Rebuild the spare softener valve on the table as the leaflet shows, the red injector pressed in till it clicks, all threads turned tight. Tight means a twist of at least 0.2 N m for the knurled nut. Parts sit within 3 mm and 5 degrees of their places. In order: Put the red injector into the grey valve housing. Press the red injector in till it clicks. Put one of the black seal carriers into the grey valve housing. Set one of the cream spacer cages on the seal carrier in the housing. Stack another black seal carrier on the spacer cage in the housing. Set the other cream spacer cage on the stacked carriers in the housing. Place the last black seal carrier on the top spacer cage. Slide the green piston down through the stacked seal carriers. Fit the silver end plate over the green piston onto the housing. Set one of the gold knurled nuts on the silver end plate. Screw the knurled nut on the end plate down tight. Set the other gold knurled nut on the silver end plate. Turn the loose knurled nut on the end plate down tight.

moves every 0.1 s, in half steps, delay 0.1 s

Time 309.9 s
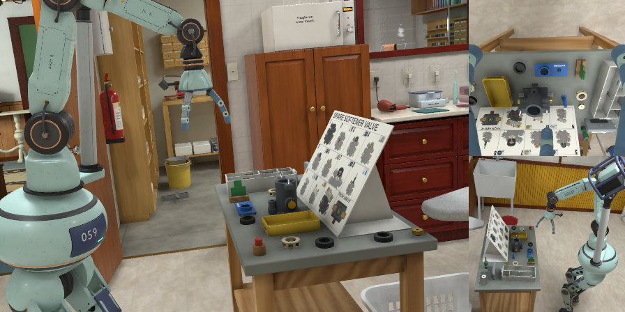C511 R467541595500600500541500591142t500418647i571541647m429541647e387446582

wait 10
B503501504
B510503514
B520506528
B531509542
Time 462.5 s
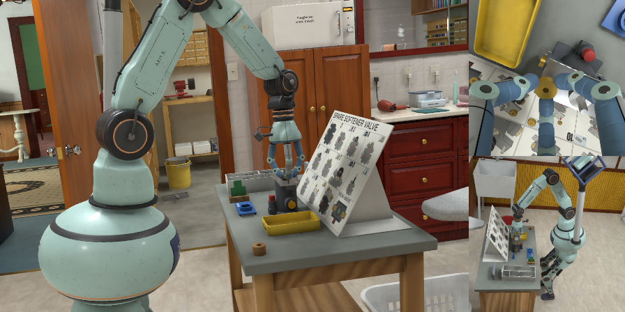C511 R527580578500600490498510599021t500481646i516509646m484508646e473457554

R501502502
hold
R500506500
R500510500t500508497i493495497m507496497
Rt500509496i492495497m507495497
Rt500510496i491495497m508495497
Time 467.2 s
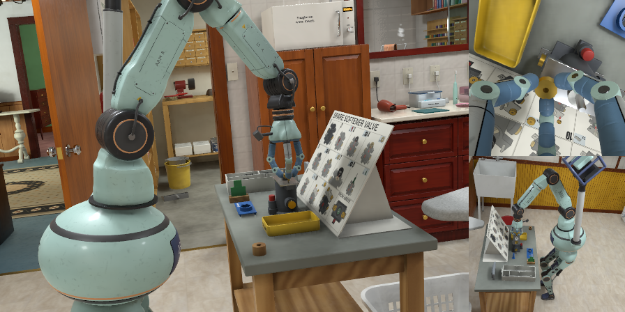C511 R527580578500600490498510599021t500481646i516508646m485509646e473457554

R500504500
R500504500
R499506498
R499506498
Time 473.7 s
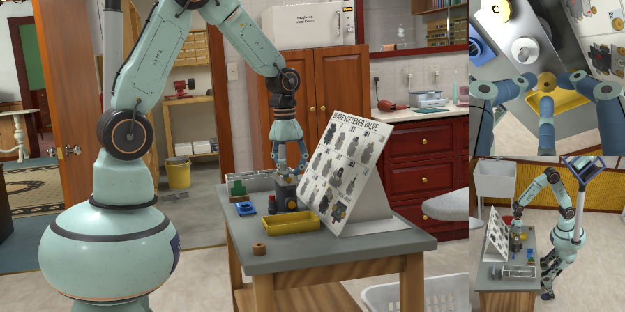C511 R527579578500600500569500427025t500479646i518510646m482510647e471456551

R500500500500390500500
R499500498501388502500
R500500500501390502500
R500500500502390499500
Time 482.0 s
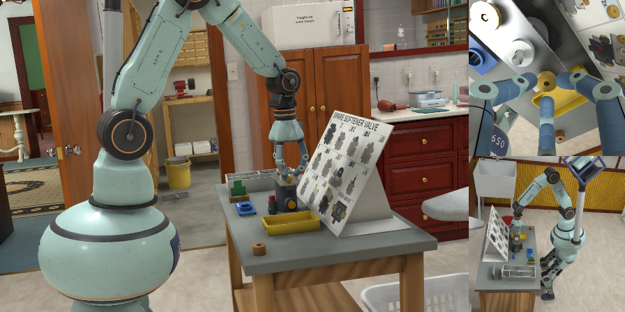C511 R527579578499600500557500418025t500479647i518510647m482510647e472456551

R500500500502390499500
R500498500500390500500
R500500500500388500500
R500500500501390502500
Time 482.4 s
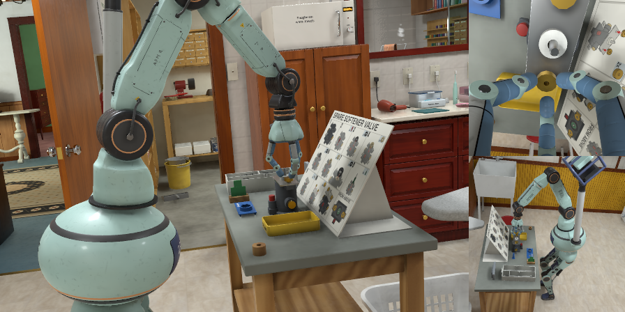C511 R527579578500600500599500487025t500479647i518510647m482510647e472456551

R500500500501390502500
R500500500502390499500
R500500500502390499500
R500500500500390500500
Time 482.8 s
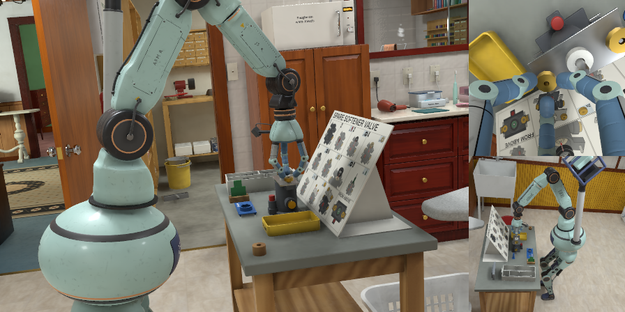C511 R527579578500600501575500566025t500479647i518510647m482510647e472456551

R500502500500390500500
R500500500500390500500
R500500500500388500500
R500500500502388499500
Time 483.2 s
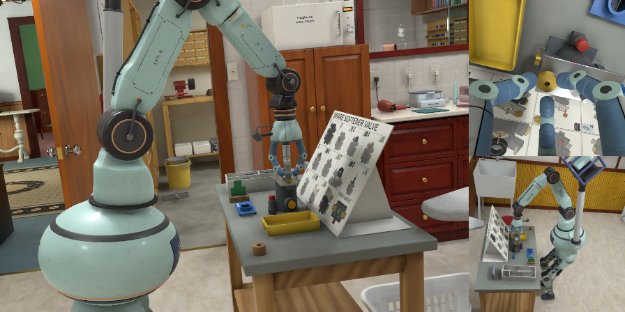C511 R527579578500600500502500600025t500479647i518510647m482510647e472456551

R500500500502390499500
R500500500500390500500
R500500500500390500500
R500500500500390500500
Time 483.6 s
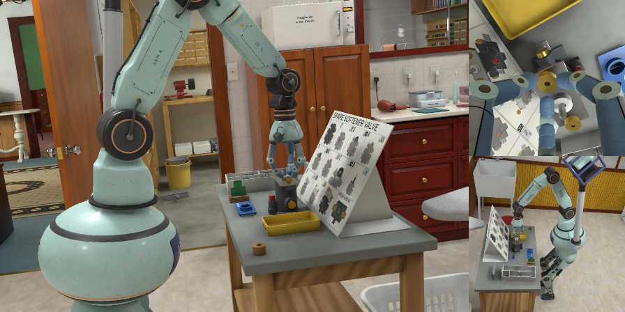C511 R527579578500600500427500568025t500479647i518510647m482510647e472456551

R500500500502390499500
R500500500502390499500
R500500500500398500500
R500508500500436500500
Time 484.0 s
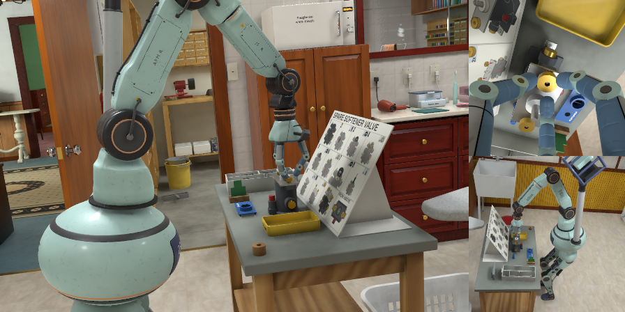C511 R527579578500600500400500493025t500479647i518510647m482510647e472456551

R500514500
R500510500
R500504500500500500500
hold
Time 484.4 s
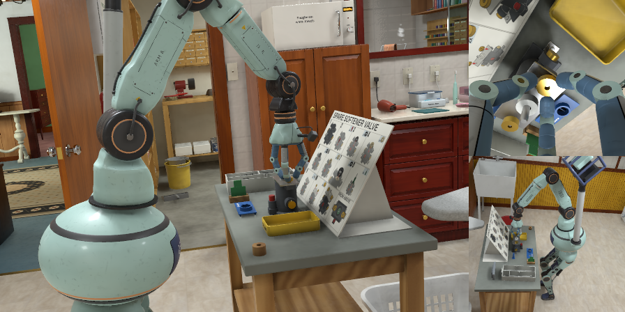C511 R527581578500600500403500474025t500479647i518510647m482510647e473457552

hold
Rt500505500i495497500m504497500
hold
Rt500505500i495497500m504497500
Rt500504498i495497497m505497497
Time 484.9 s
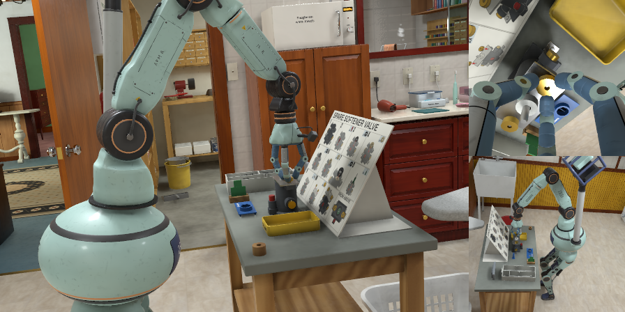C511 R527581578500600500404500474022t500481647i516509648m484509647e473457552

Rt500510494i486492492m513492492
Rt500516491i479488486m521488487
R500500500500508500500t500517491i478488486m521488487
R500500500500546500500t500515492i480489487m520489488
R501504502500588500500t500508496i485493491m515492491
R501504502500608500500t500509496i484492491m516492491
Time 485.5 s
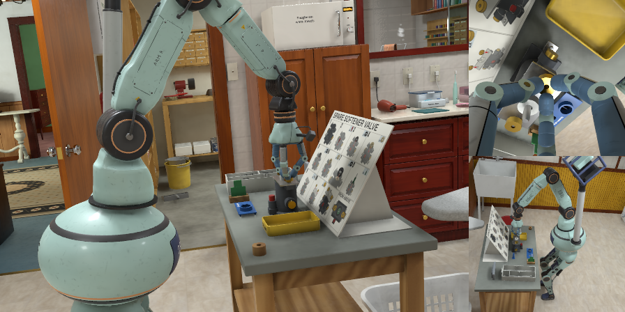C511 R527581578500600500401500488012t500487644i513506645m487507645e473457552

R501504502498612501500t500510495i482492490m517491490
R501504502498610501500t500511495i481491489m517490489
R502504499500612500500
R502504499500612500500
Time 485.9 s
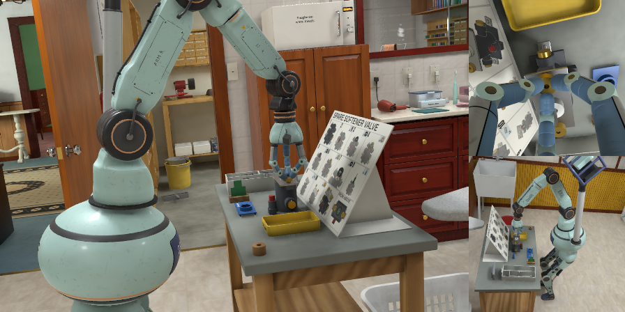C511 R527581578500600500424499565012t500488644i513506645m488507645e473457552

R500504500498612501500
R500504500498612501500
R500504500500612500500
R500504500500612500500
